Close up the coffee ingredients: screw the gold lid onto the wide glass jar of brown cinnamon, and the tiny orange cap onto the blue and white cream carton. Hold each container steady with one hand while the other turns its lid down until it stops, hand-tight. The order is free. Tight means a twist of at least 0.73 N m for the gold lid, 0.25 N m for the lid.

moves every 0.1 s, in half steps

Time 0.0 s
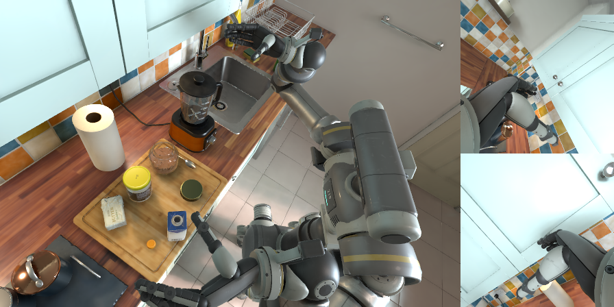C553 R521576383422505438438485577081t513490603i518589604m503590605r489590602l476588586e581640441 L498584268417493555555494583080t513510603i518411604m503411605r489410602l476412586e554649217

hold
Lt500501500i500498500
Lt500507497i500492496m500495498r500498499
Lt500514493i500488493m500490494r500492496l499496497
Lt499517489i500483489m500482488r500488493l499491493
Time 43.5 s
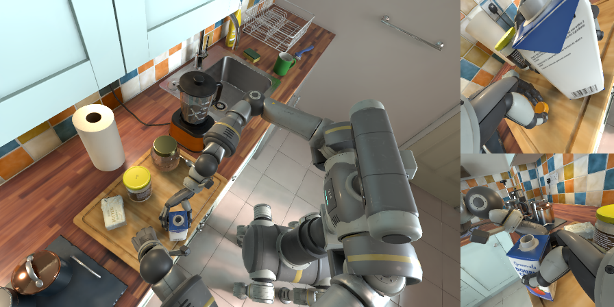C553 R497683305516557420402500480049t513507605i517569605m503569605r489569602l477565592e552648413 L479700296500600500551500414020t513477604i519444604m505443605r492466551l482466546e548651224

Rm500493499r500497500 L500492500
L500478500t500488497i500505499m500507498r500500498l500500498
L500454500500496500500
L502436502500492500500
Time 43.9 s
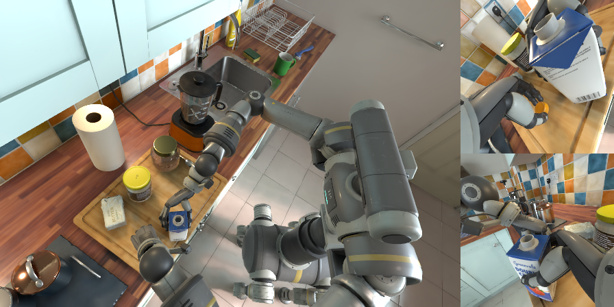C553 R497683305516557420402500480049t514507605i517568605m503568605r489568602l477564592e552648413 L479695296500600500552500415020t513477604i520444605m505443605r492466549l482466545e548649224

R500502500 L502422502500482500500r500499498l500499499
R500504500t499521497i500489499 L505418503500474500500
L509420506500468500500e504454491
L516428509500466500500e505454493
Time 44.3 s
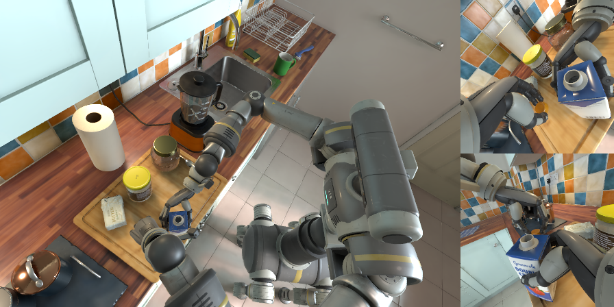C553 R497684305516557420402500480049t514507605i518568605m503568605r489568602l477564592e552648413 L481676297500600500569500427020t513477604i520444605m505443605r492465548l482465544e549641222

L518436511500466500500e503460495
L521442513500466500500t501488497i499505499r500499499l500499499
L523452516500466500500
L528460517500466500500
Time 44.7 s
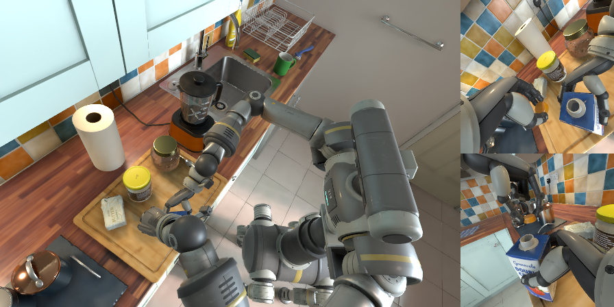C553 R497684305516557420402500480049t514507605i518568605m503568605r489568602l477564592e552648413 L486665300500600500584500446020t513477604i520444605m505443605r492465547l482464543e549633222

L534478520500464498500
L536494522500464498500
L537504524500466500500
Rt498521497r501497499 L535504522500470502500t501487497m500508497r499499500
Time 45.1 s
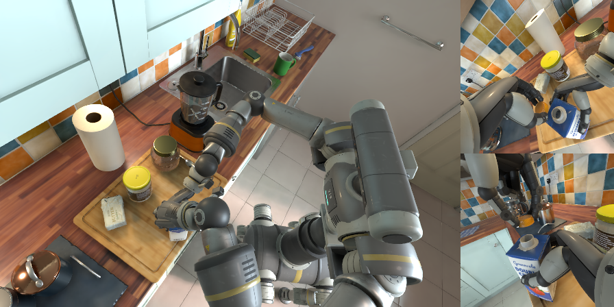C553 R497684305516557420402500480049t514507605i518568605m503568605r489568602l477564592e552648413 L493663304500600500594500467020t513477604i520444605m505443605r492465547l482464543e548630224

L525504516500478500500
L516504511500478498500e492488514
L507504507500450498500e481482532
L503502504500416500500e469482554
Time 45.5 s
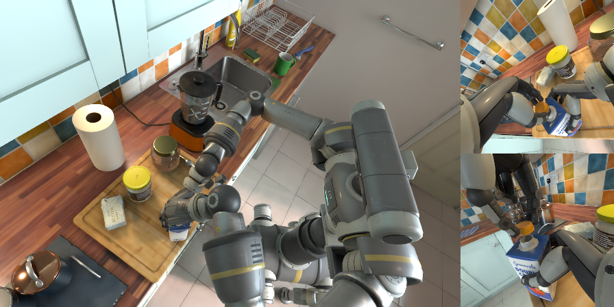C553 R497684305516557420402500480049t513507605i518568605m503568605r490568602l477564592e552648413 L497664306500600500600500499020t513477604i520444605m505443605r491464547l481464543e545628228

L498500502500396500500
L496500501500390500500t501484495i499507498m500510497e469460585
L498500500500388500500t502482494i498508498m500510496e480428591
L500498500500386500500e491414595
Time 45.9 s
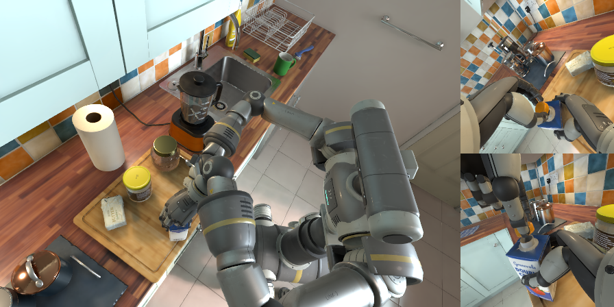C553 R497684305516557420402500480049t513507605i518568605m503568605r490568602l477564592e552648412 L497664306501600500570499572020t513476604i520444605m506443605r491464547l481464543e539619245

L500500498500386500500e499420596
L498500498498386500500t501483494i499508498m499510496e505430597
L498500498500386500500e504454589
L498500500500394500500e503478573
